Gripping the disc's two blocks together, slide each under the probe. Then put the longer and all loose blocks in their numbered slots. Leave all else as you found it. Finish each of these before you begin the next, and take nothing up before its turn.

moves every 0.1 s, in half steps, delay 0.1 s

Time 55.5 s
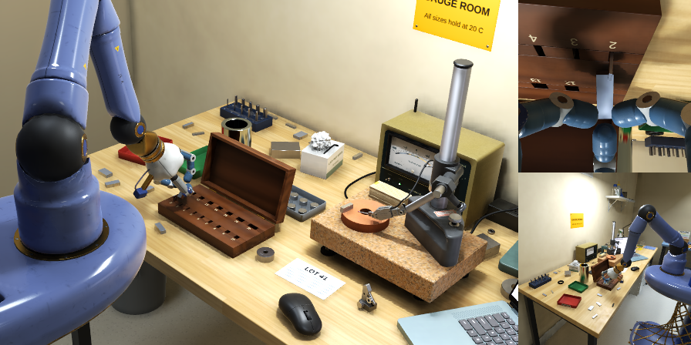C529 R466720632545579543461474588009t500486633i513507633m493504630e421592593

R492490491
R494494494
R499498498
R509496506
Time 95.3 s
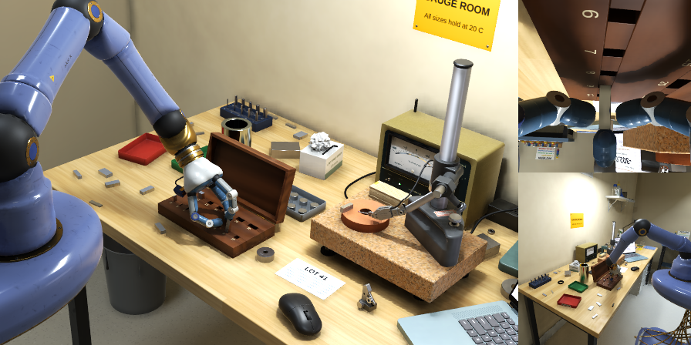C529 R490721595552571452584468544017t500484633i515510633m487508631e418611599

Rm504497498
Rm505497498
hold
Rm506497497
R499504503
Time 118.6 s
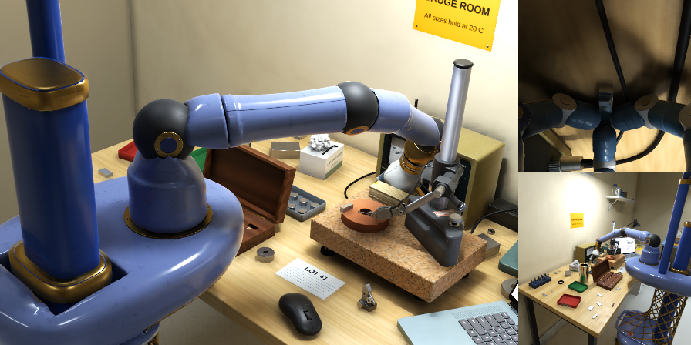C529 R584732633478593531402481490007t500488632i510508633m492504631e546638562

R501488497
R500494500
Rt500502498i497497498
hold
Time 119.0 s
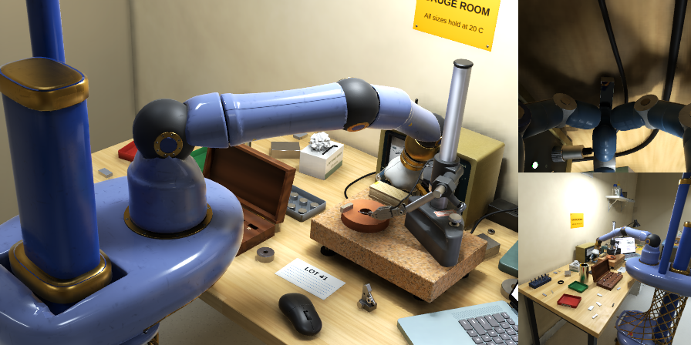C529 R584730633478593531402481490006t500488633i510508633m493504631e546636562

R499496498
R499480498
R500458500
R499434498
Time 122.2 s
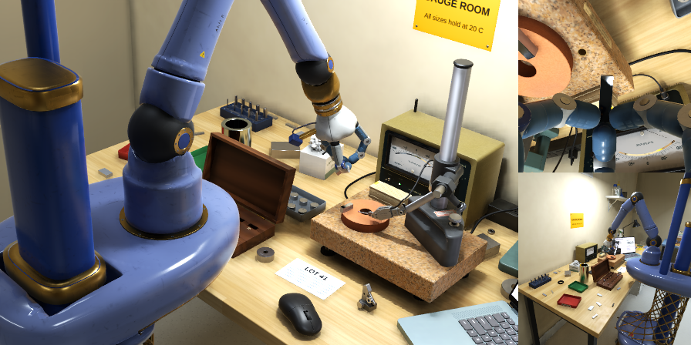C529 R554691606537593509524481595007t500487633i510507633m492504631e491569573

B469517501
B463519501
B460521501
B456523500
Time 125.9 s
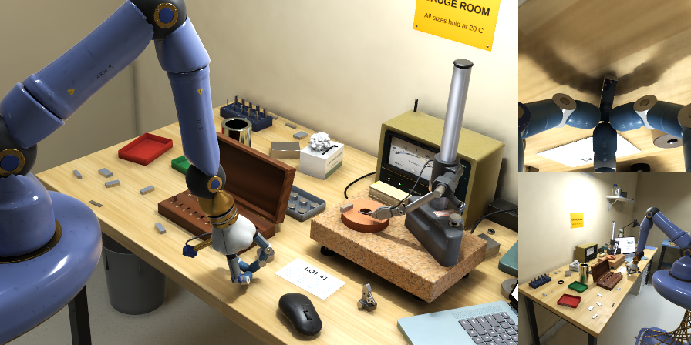C529 R503731561536593509524481595006t500487633i510508633m494504630e461594555

R498516501i499495498
R500510500
Rt500502499
hold
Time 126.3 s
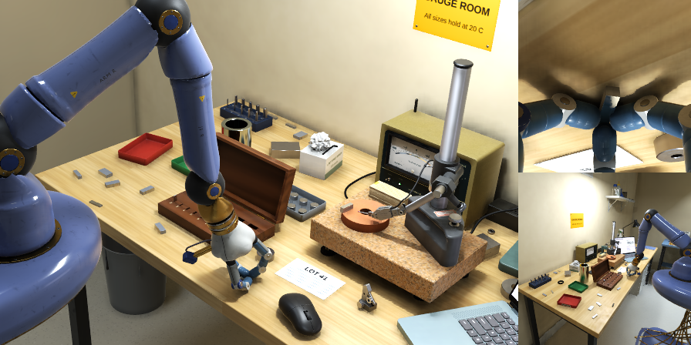C529 R503733561536593509524481595006t500488633i510508632m493504630e462596556

Rt500503499i498494498
Ri498496498
Rt500501499i499498499
Rt500499500i501500500
Rt500498500i501501500m499501500
Rt500497500i502501500m498501500
Rt500496501i503501500m497502501
Rt500495501i504502500m495503501
Rt500494501i504502500
Rt500494502i504502501
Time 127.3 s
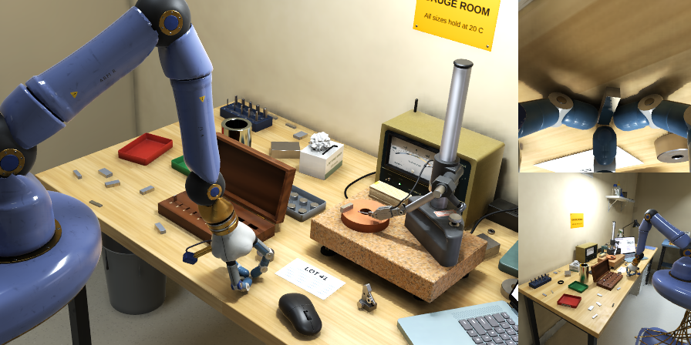C529 R503734561536593509524481595013t500485631i512510632m489506630e463596556

hold
Ri503501501m501500500
Rt500496503m501500500
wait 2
R500486500507506503500t500496503i501500501
R499472498514518507500
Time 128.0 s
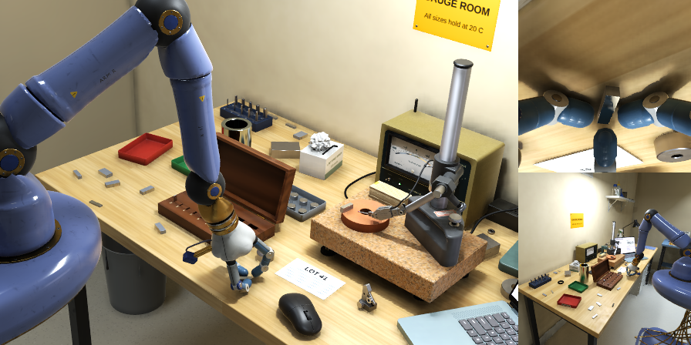C529 R503733561536593509524481595017t500482631i515511632m489507630e462596556

R499472496524536515500t500501501i499499501m498500501
R501480497536552522500t500503499i499498500m497501502
R502484499543562529500
R501486497545566535500
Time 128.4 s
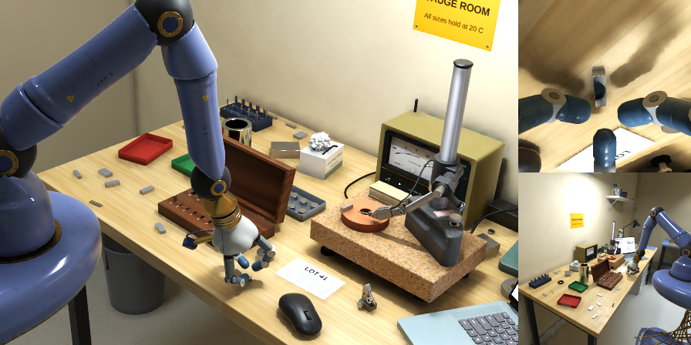C529 R502729561530594517549470582019t500481634i515510633m487507631e465591541

R502486496543568539500t500501499m499501501
R502486496542568542500m499501501
R501486497539568544500
R502486496534568547500
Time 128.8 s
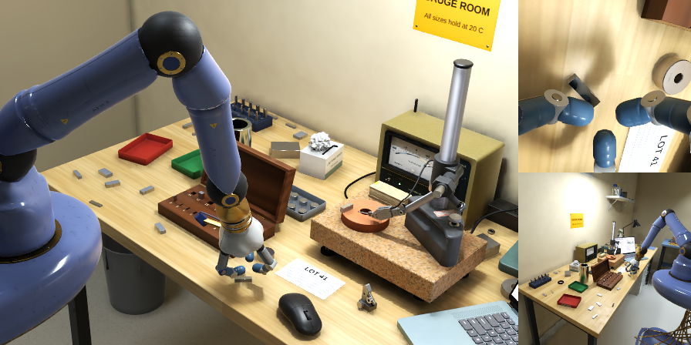C529 R502726561517593533589471536019t500482633i515509633m486508632e469594512

R502488499526570550500
R500488500520572552500
R498488501513572549500
R498488501505572547500
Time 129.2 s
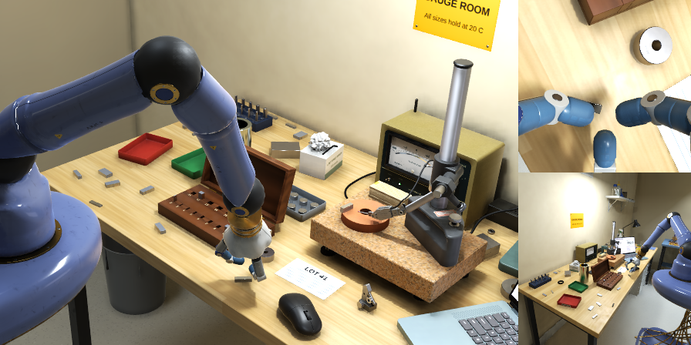C529 R501723561505589545598504481019t500482633i515509633m485509633e469598501

R498486501495574547500
R498486501487574542500
R497486502480574535500
R497488502475574531500
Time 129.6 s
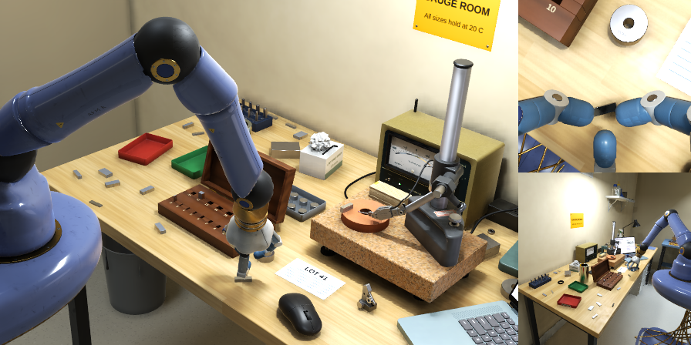C529 R501720561499591542567531433019t500482633i515509633m485509633e468593512

R498488504472574526500
R498486504468574521500
R497488502467576515500
R497492502469574511500
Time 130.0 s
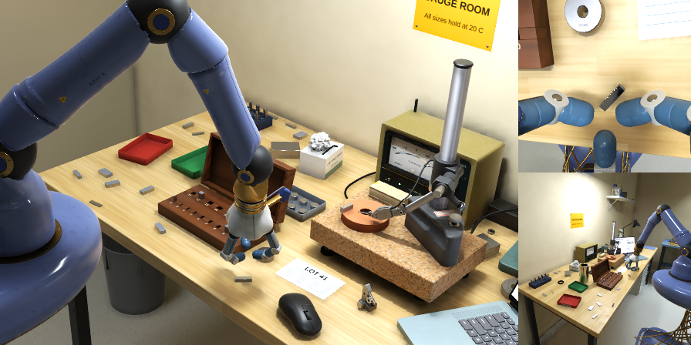C529 R500718561499597524513524404019t500482633i515509633m485509633e462586537

R498496504471568507500
R498504504473560503500
R498518501481538501500
R499530498490516499500
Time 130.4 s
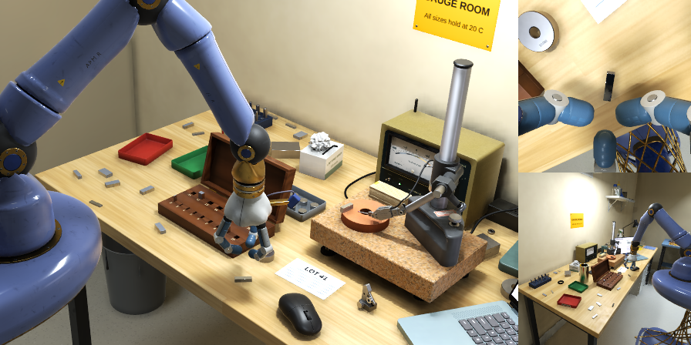C529 R500717561500600504461504408019t500482633i515509633m485509633e454588558

R501524497
hold
hold
hold
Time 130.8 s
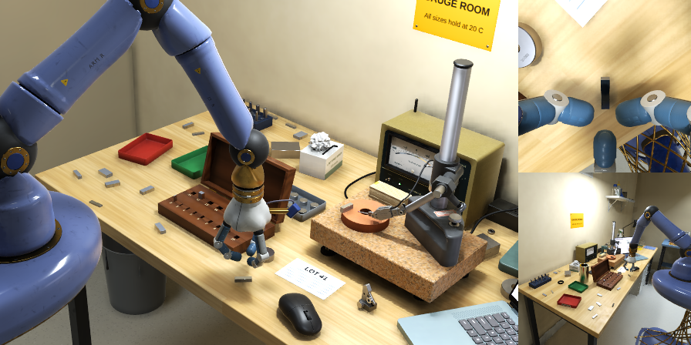C529 R500721561500600500455500411019t500482633i515509633m485509633e455591562

hold
hold
hold
R497500499
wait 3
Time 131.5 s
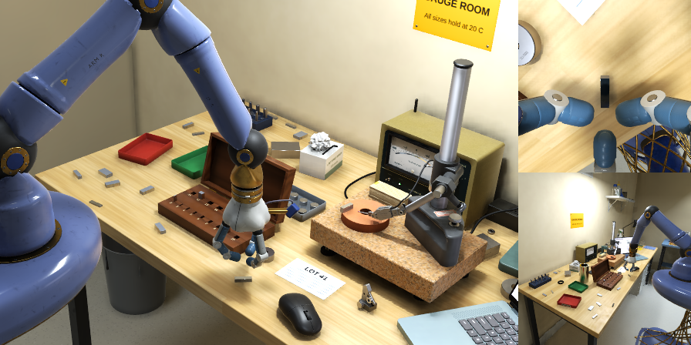C529 R499721560500600500455500411019t500482633i515509633m485509633e454591562

R490516499500502500500
R479534497500504500500
R474542498500504500500
R474540498500504500500
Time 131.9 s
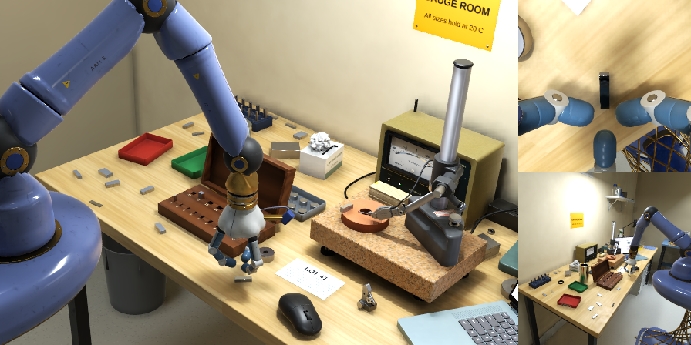C529 R497726560500600500453500412019t500482633i515509633m485509633e456593563

R483534499
R490526499500502500500
R497522499
R500518500
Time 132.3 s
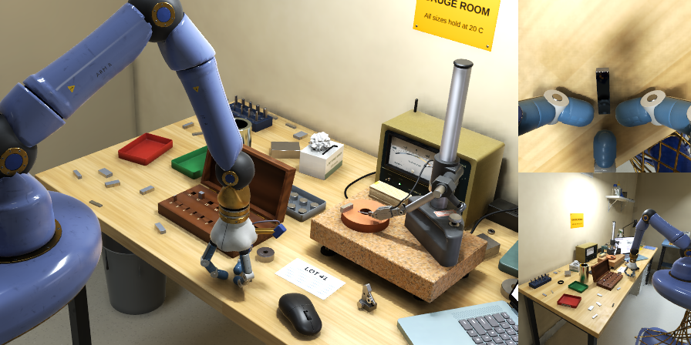C529 R493733560500600500452500413019t500482633i515509633m485509633e459597563

R500512500
hold
hold
R499500498t500504500i496497500m504498500
R499498498
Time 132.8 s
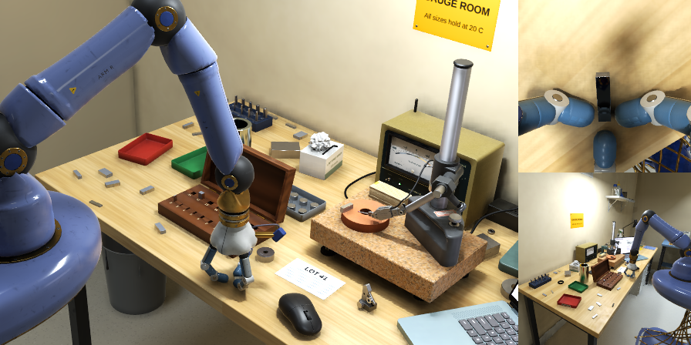C529 R494734560500600500452500412018t500483632i515509632m486509632e460598563

Rt500504500m504498500
Rt500504500i496498500m504498500
Rt500499500i499500500m500499500
Rt500500499i499499499m500499499
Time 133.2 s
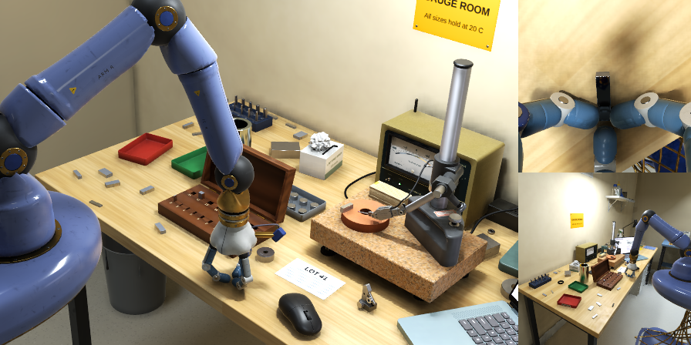C529 R493734560500600500452500412009t500487633i511507633m490506632e460598563

Rt500502499i498498498m501499499
hold
Ri498498499
hold
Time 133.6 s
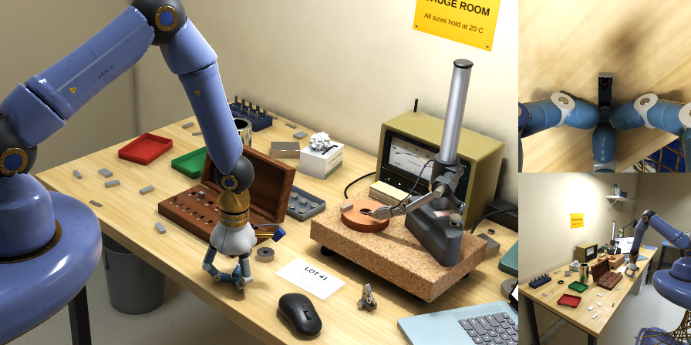C529 R493734560500600500452500412008t500487632i511507632m491505631e460598563

hold
R503494501t500501499
R504490499501500502500i499497499
R506488498
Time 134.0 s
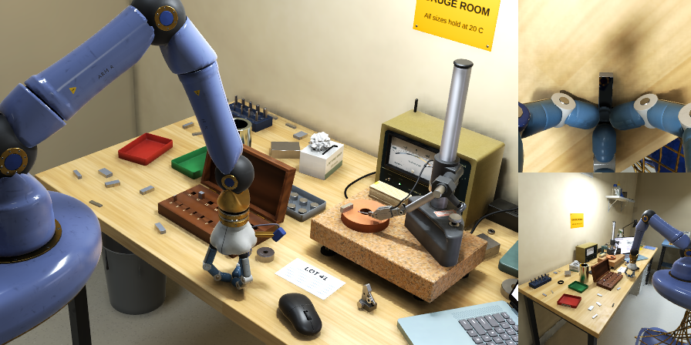C529 R494734560500600500452500413008t500487633i510507633m491505631e460598563

R509488499i499498499
R508488502
R508490502
hold
